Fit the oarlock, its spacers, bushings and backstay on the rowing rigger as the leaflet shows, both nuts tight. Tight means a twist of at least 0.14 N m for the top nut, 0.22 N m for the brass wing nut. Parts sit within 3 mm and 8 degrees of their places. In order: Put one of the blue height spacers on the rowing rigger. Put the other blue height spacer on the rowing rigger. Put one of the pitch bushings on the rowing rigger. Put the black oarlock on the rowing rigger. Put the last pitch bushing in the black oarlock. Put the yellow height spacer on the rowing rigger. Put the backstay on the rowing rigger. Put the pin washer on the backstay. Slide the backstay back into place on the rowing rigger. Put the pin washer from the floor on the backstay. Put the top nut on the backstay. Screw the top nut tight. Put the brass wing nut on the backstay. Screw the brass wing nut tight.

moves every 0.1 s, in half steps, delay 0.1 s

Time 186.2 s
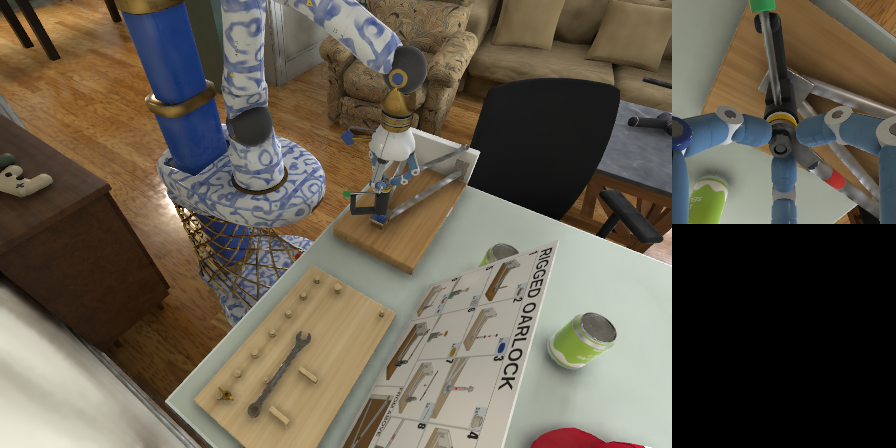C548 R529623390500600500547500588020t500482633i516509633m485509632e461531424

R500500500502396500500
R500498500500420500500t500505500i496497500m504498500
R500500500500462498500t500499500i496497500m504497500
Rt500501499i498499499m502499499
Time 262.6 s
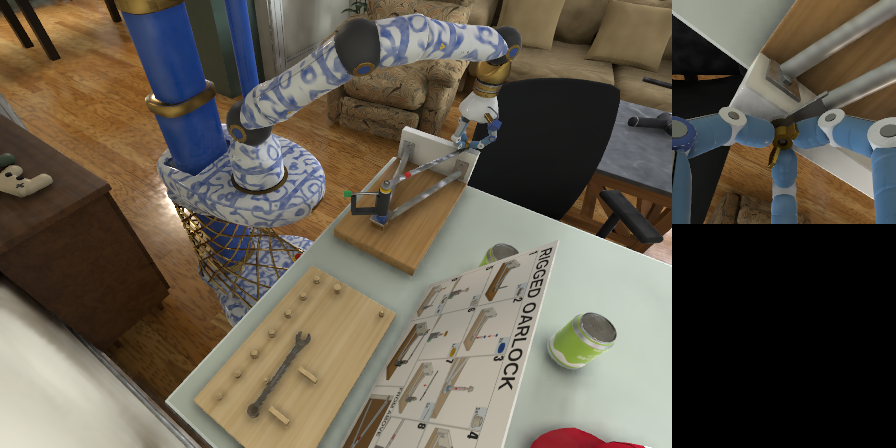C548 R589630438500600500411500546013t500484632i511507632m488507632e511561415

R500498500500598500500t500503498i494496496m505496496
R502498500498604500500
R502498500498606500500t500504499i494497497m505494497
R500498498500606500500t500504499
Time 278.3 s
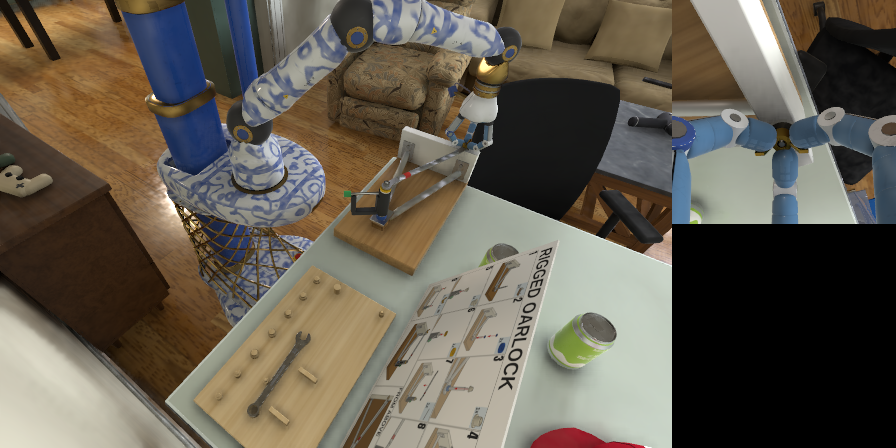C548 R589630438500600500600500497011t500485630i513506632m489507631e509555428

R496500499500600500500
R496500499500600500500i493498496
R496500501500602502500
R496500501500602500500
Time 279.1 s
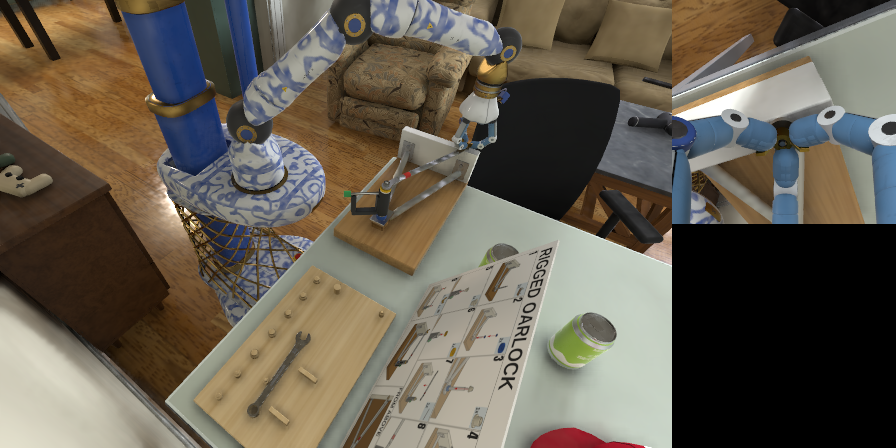C548 R589630437500600500498500400011t500486631i513505632m490507631e509555436

R497500503498600500500
R498500502498600500500
R498500502500600500500i493499496m505496497
R498500502500602500500i497500499m502498499
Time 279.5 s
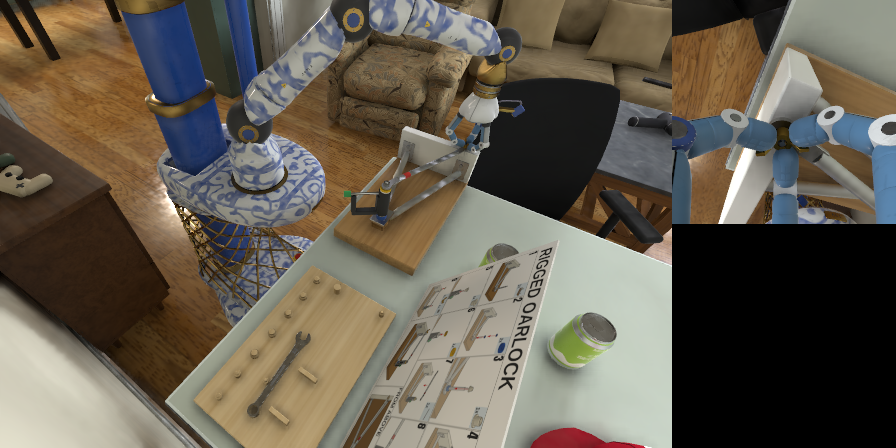C548 R589630437500600500428500430011t500486631i513505632m490507631e509555440

R498500502498600500500t500499500i501500500m500501500
R498500502498568500500i501501500m499501500
R498500502500526500500t500498500i502502500m498501500
Rt500497500i501502500m497501500
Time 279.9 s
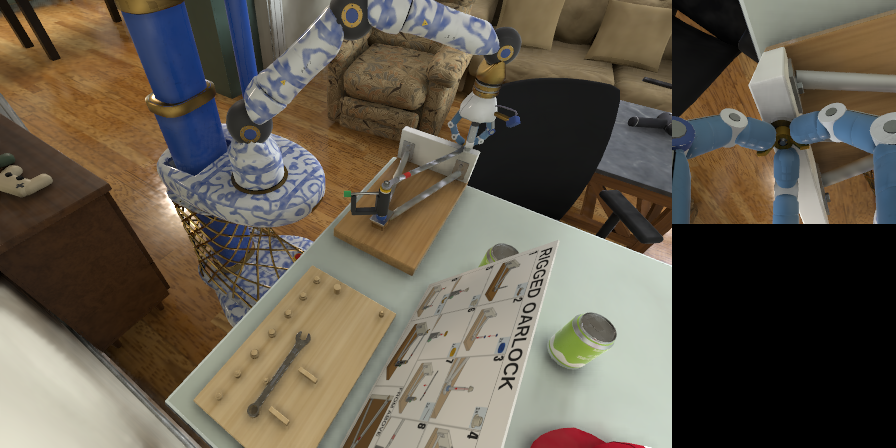C548 R589629437500600500401500483014t500485631i516505632m489508632e509555444

Rt500495500i503504500m495502500
Rt500489501i508509500m489505501
R500500500t500491502i510510500m489505501
Ri509510500
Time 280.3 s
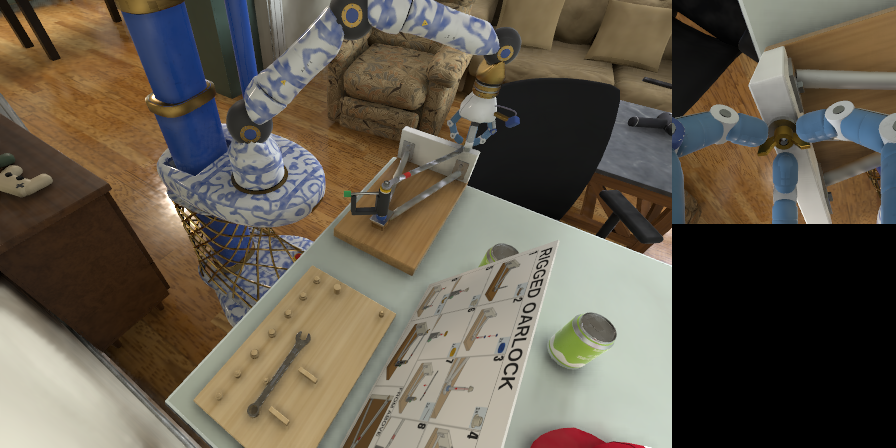C548 R589630438500600500401500483028t500477631i520509632m483511632e509555444

Rt500497501i504504500
R500500500500474500500t500499500i499500500
R500500500500432500500
R500498500500406500500
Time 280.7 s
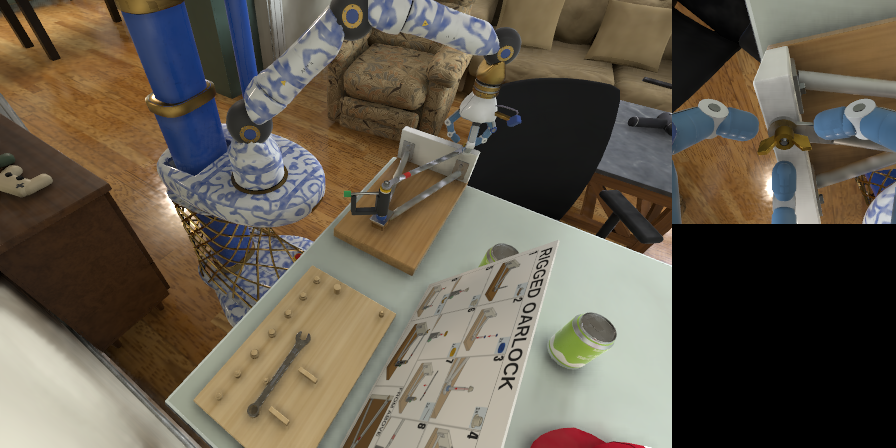C548 R589630438500600500405500468040t500473632i525515632m476514633e509555444

R500498500500398500500
R500500500502398500500
R500500498502400500500
R500498500502400500500
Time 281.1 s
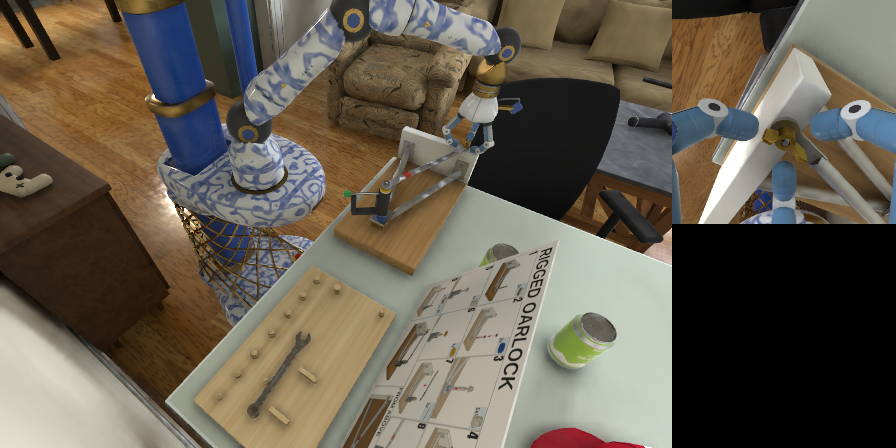C548 R589630438500600500455500411039t500473632i524514632m476514633e509555440

R500498500502398500500
R500500498500398500500
R500500500500400500500
R500500502502400500500
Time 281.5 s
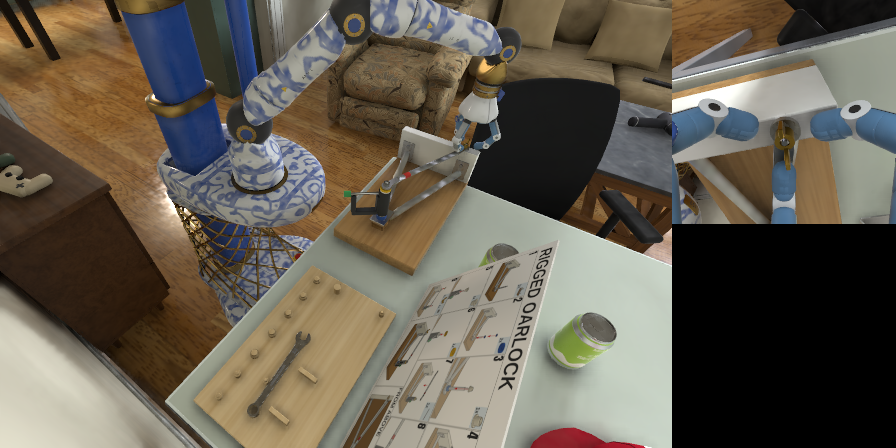C548 R589630437500600499531500405039t500473632i524514632m476514633e509555436

R500500500502400500500
R498498500502400500500
R498498500502398500500e500504475
R500500498500398500500
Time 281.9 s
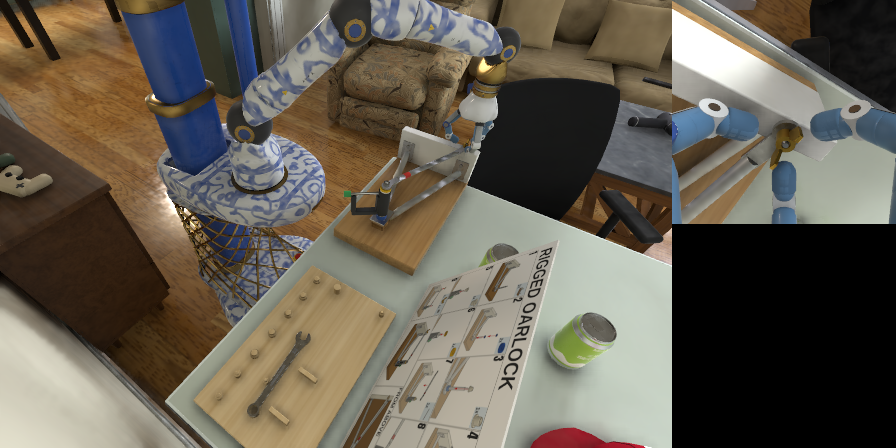C548 R589630438500600500593500463039t500473632i524514632m476514633e509555431

R502500498500400500500
R500500500502400500500
R500500500502400500500
R500500500500400500500
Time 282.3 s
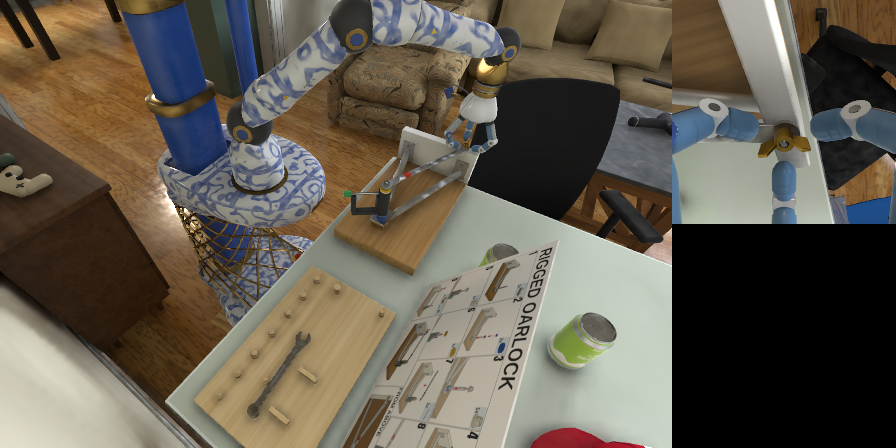C548 R589630437500600500596500529039t500473632i524514632m476514633e509556427

R500500500500398500500
R500498500502398500500
R500498500502400500500
R500500500500400500500
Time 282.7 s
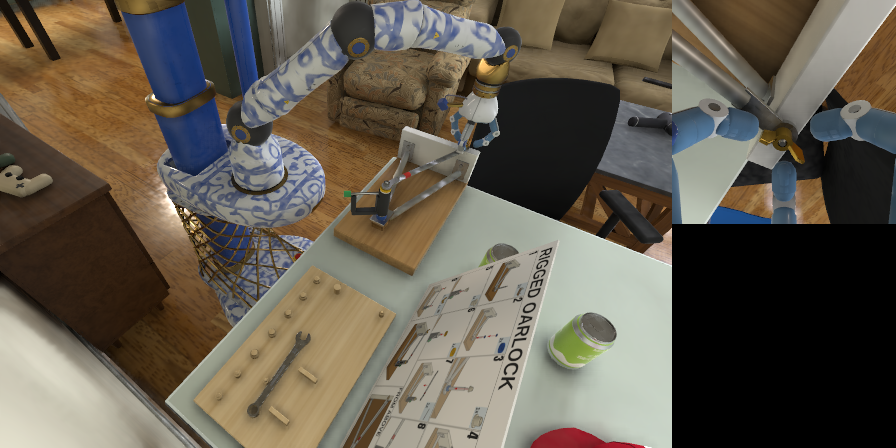C548 R589630437500600500539500592039t500473632i524514632m476514633e510557423

R498500500500398500500
R498500500502398500500
R500500500502400500500t500501500m501500500
R500500500502400498500t500506500i495497500m505497500
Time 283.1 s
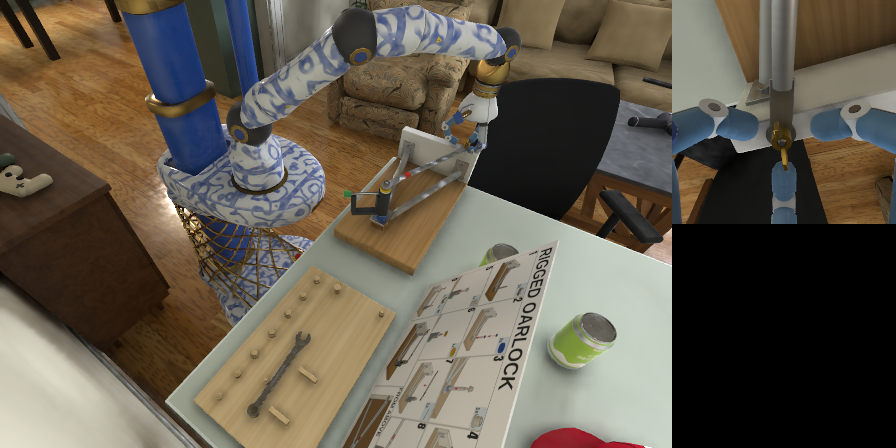C548 R589630437500600500471500596039t500473632i524514632m476514633e510559420

R500498500500400498500t500512500i490494500m510494500
R500498500500426500500m510494500
R500500500500468500500t500509500i490494500m510494500
Rt500507500i496497500m505497499
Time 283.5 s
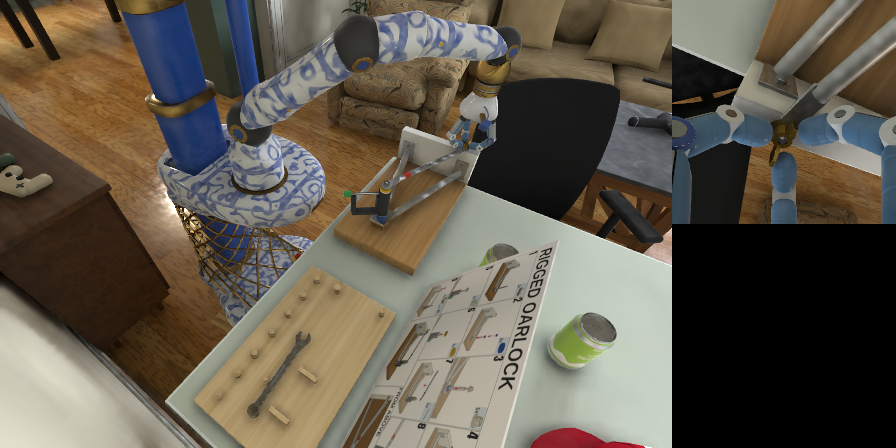C548 R589630438500600500421500562019t500484632i516509632m485509633e511560417

Rt500501500i496498500m504497499
Rt500498499i499499499m502499499
R500500500500512500500t500499498i496498497m504497497
R500500500500552500500t500503497i495496496m506496496e500498502
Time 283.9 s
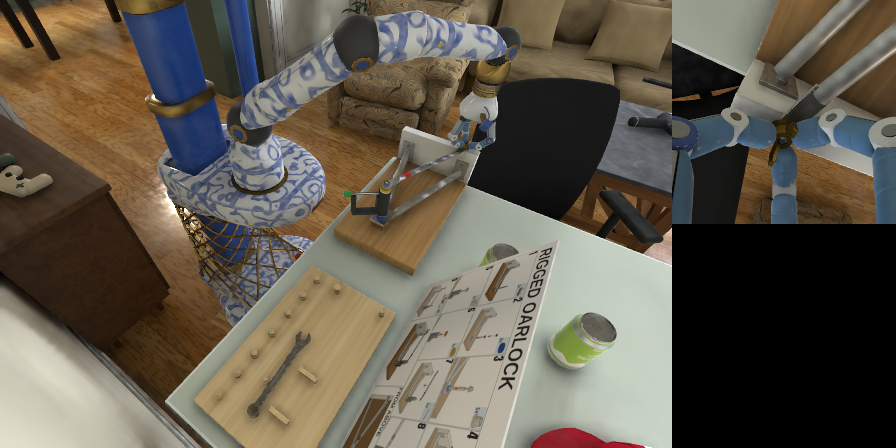C548 R589630438500600500422500562012t500485632i512507633m489507633e511560416

R500500498500586500500t500505497i493496495m508495494
R500500498500600500500t500503499i496498499m505496497
R500500498500602502500i498499499m502496498
R500500498498602502500
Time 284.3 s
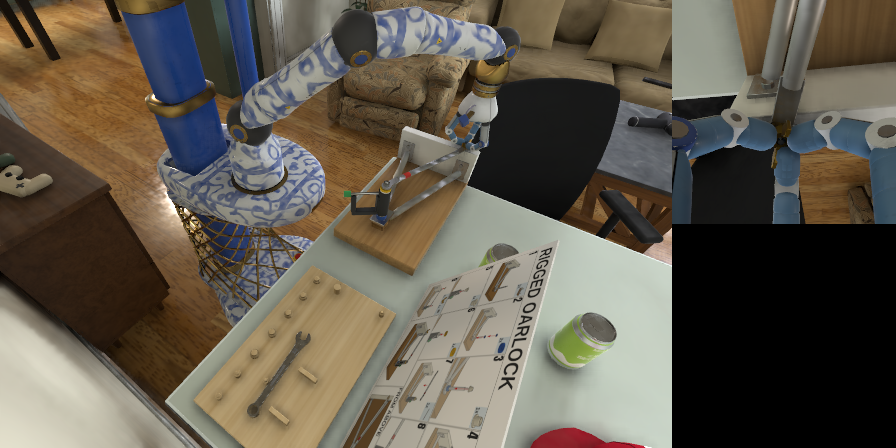C548 R589630438500600501484500599008t500486631i509506631m491507632e510558419

R500500498498602500500m502495498
R500500498500602500500i498498499
R500500498500602500500
R498500498498602502500
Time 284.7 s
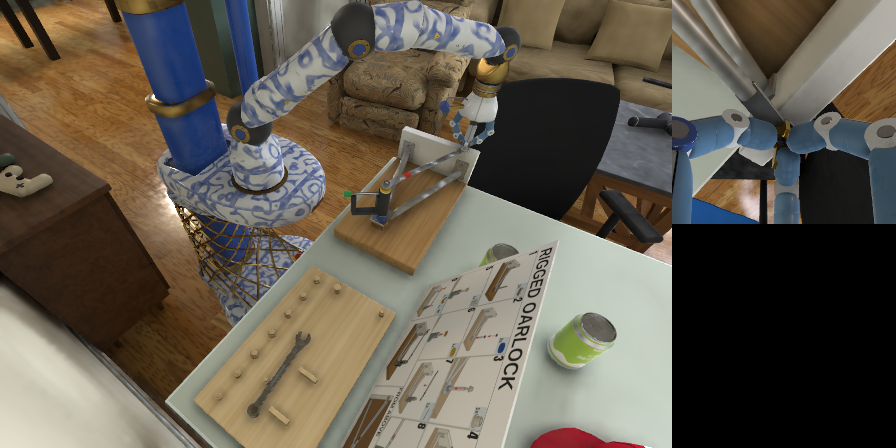C548 R589629438501600500558500582008t500486631i509506631m491508632e510557424

R497502497498602502500m503494497
R497502497500600500500t500502499
R498502498500600500500
R496502499498602500500m503493496
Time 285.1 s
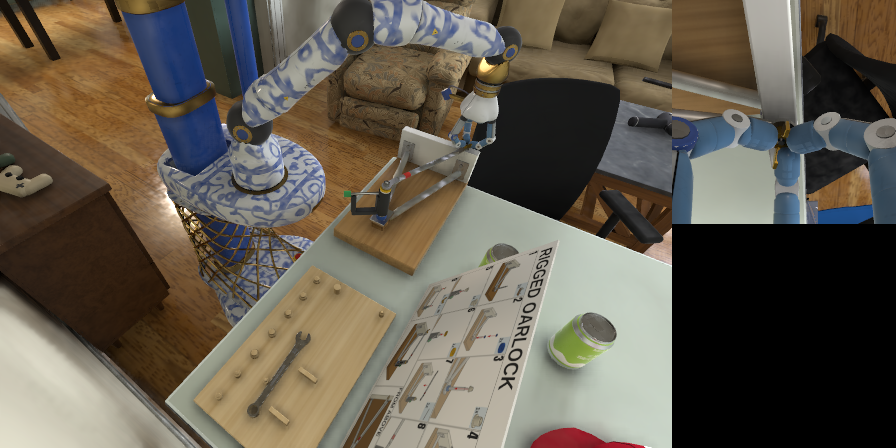C548 R590629438500600500598500518008t500486631i509506631m491508632e510556428

R496502499498602500500
R496502499500602500500
R494502499500600502500
R494502501498600502500i498499499
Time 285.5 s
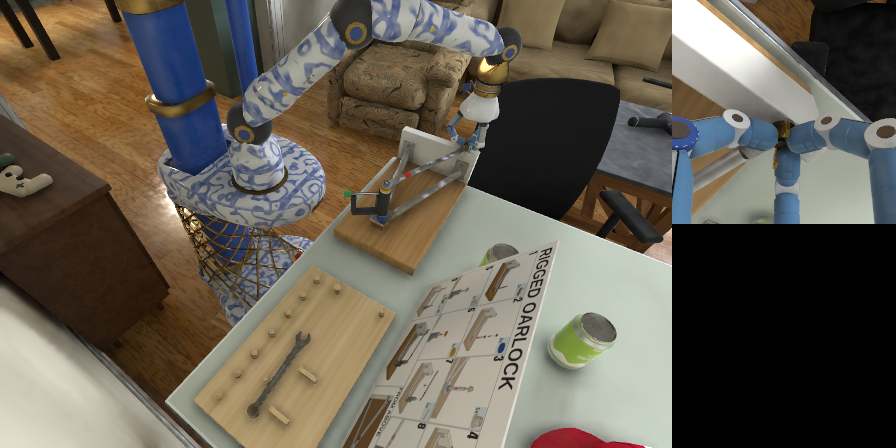C548 R590629437501600500587500451008t500486631i509506631m491508632e509555431

R494502501498602500500m503492496
R494502501498602500500
R495502503500600500500
R497502503500600500500
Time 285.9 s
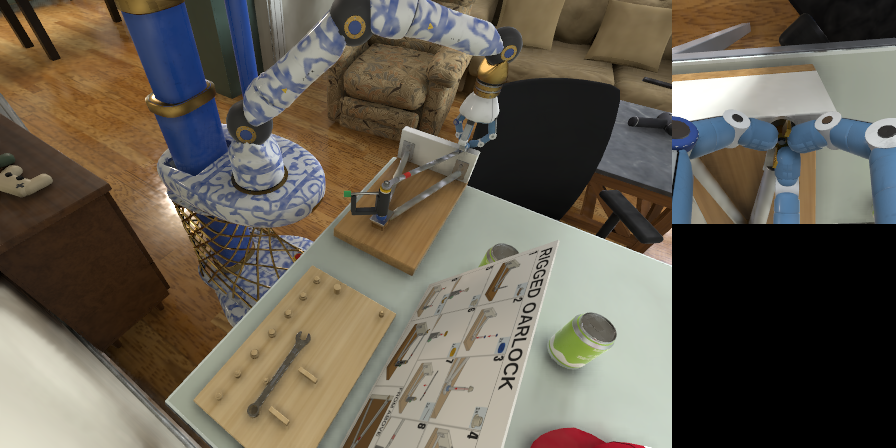C548 R589629437500600500528500404008t500486631i509506631m491508632e509555435

R497502503498602502500e501500512
R497502505498602502500
R497502505498600500500
R499502504498600500500
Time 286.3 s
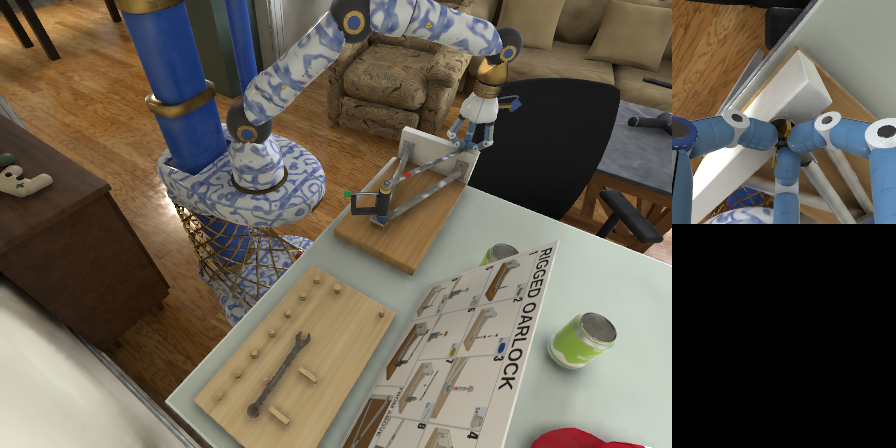C548 R589629437500600500444500417008t500486631i509506631m491508632e509555439

R499502504498602500500i499499500m502496498
R499502504500602500500t500501500i499500500m501499500
R501502504500590500500t500499500i501500500m499500500
R501502504498552502500t500498500i501501500m498500500
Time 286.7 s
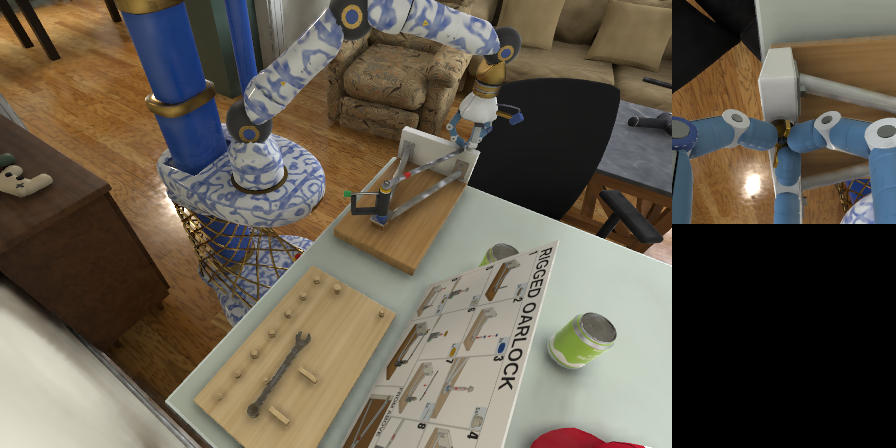C548 R589629437500600500405501470009t500486631i510506631m492509633e509555442

Rt500497500i502501500m497500500
R500502502500500500500t500497500i503502500m496500500
Rt500493501i508505501m490503500
Rt500488501i512507501m483506500
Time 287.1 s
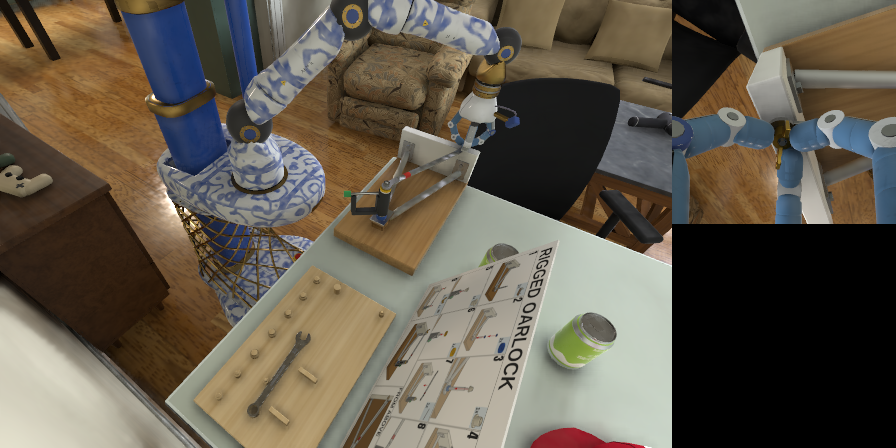C548 R589630437500600500401500484016t500482631i513508631m489511632e509555444

Rt500491501m482506500
Rt500494501m484504500
Rm496500500
Rt500499500m502498500
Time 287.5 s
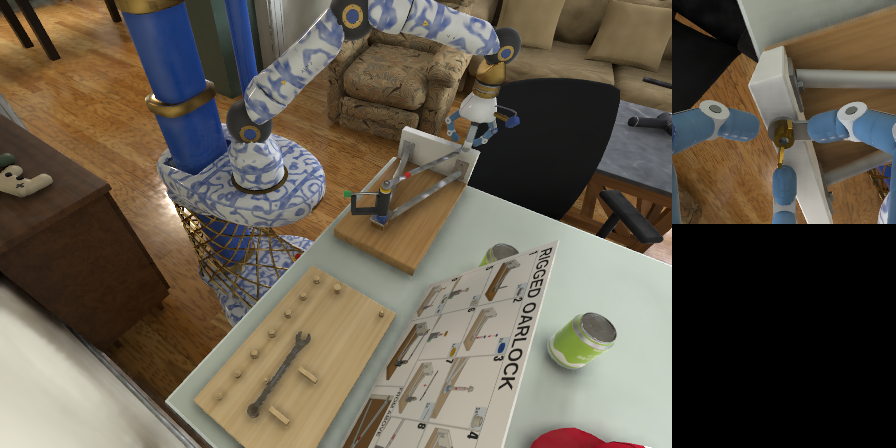C548 R589630438500600500401500484041t500473633i522514632m472516632e509555444

Ri501500501
R500498500m504499501
hold
R500498500500484500500
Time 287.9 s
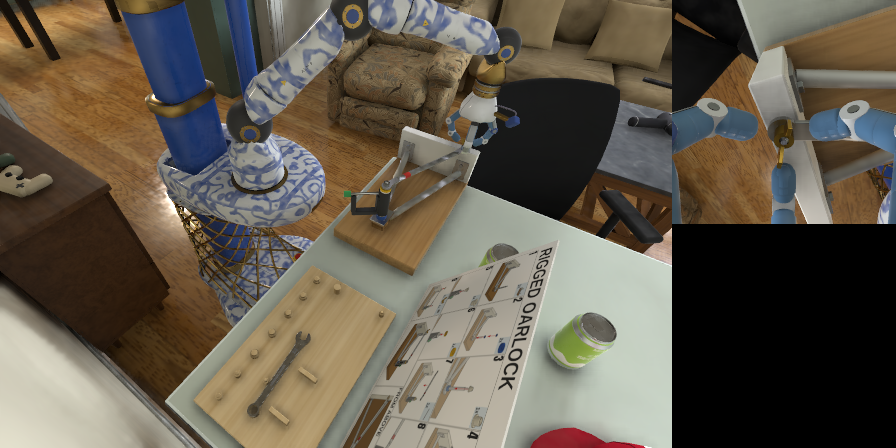C548 R589629438500600500401500484040t500472632i524514633m475514632e509555444

R500498500500444500500
R500500500502410500500
R500500498502398500500
R500500498502398500500
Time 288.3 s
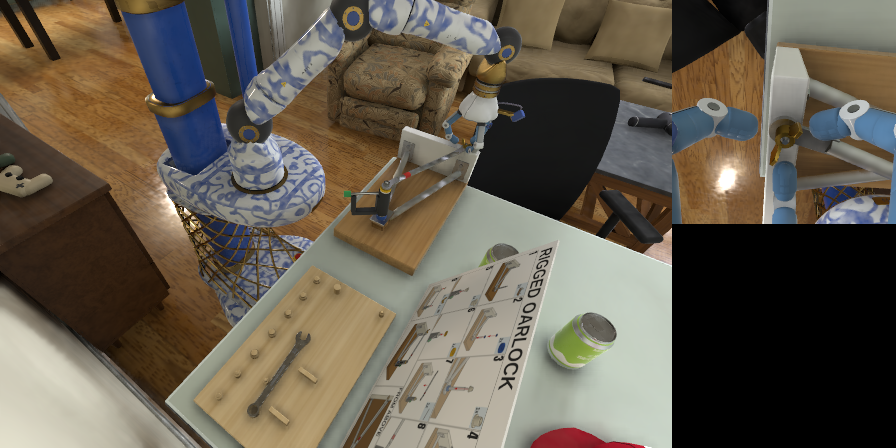C548 R589629438500600500420500439039t500472632i524514633m476514633e509555442

R500498500502398500500
R500498500500396500500
R498500500500396500500
R498500500502398500500
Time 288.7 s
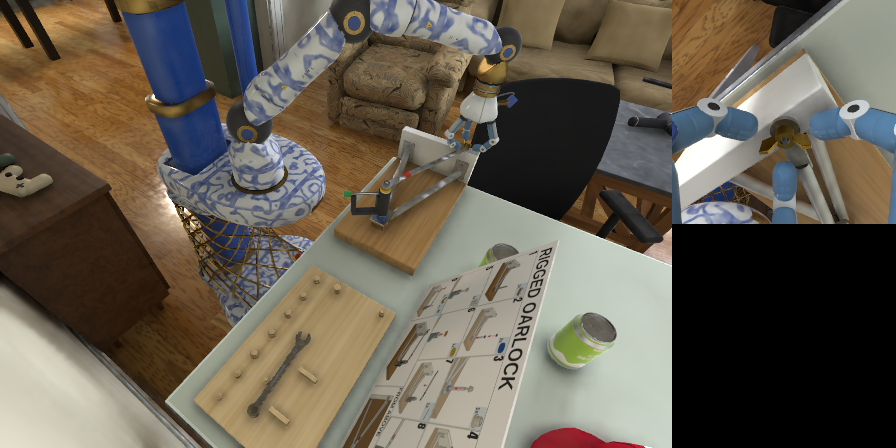C548 R589629438500600499498499400039t500472632i524514633m476514633e509555437

R500498500502398500500
R500498500502398500500
R500500500502398500500
R500500500502398500500
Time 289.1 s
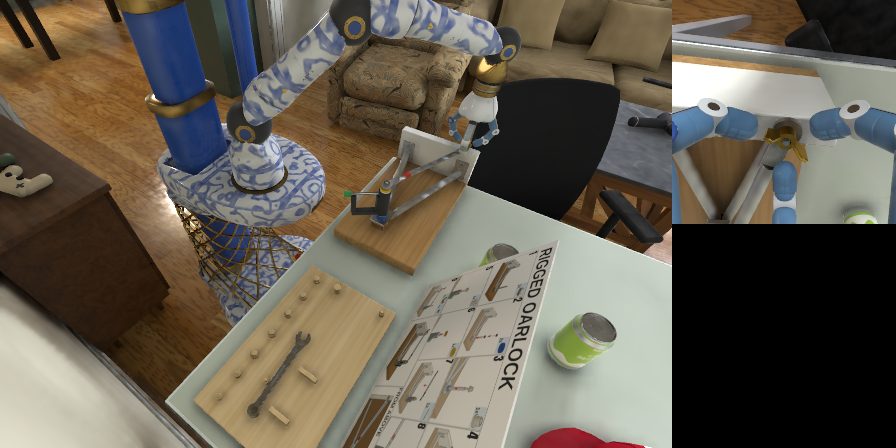C548 R589629438500600500562500421039t500472632i524514633m476514633e509555434

R500500500500396500500
R500500500500396500500
R500500500502398500500
R500500500502398500500
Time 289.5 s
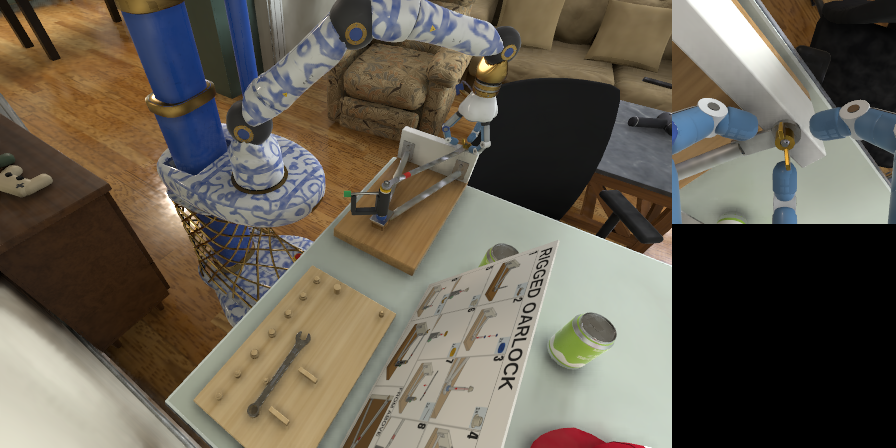C548 R589629438500600500599500489039t500472632i524514633m476514633e509555430

R500500500502398500500
R500498500500398500500
R500498498500398500500
R500500500502396500500
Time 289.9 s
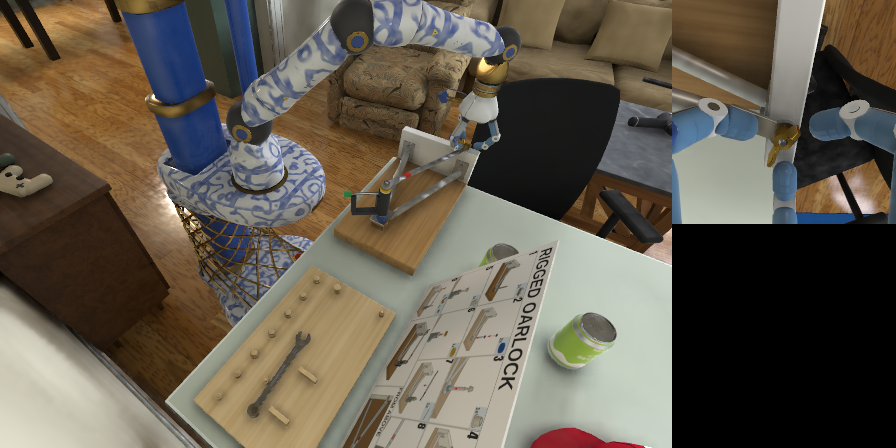C548 R589629438500600500578500563039t500472632i524514633m476514633e509556426

R500500500502396500500e502510475
R500500500500398500500
R500500500500398500500
R500498500502398500500
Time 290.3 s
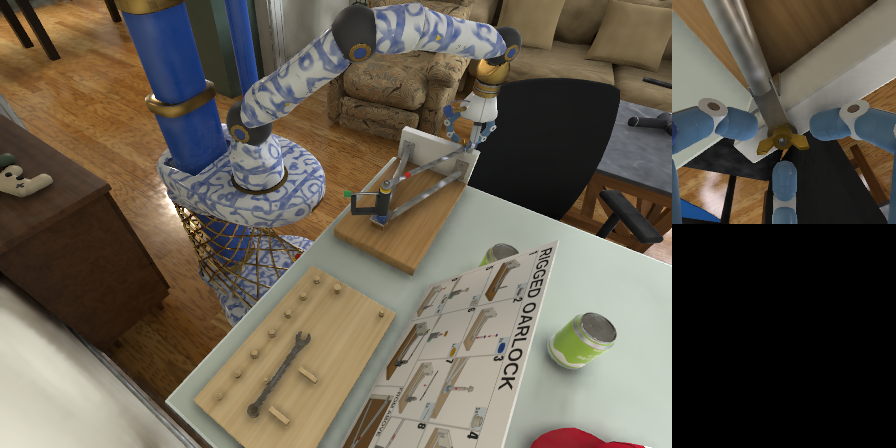C548 R589629438500600500499500600039t500472632i524514633m476514633e510558420

R500498498502398500500
R498500500502396498500t500504500i496498500m504497500
R498500500502398498500t500510500i491495500m509494500
R500500500500414500500t500511500i489494499m511493499
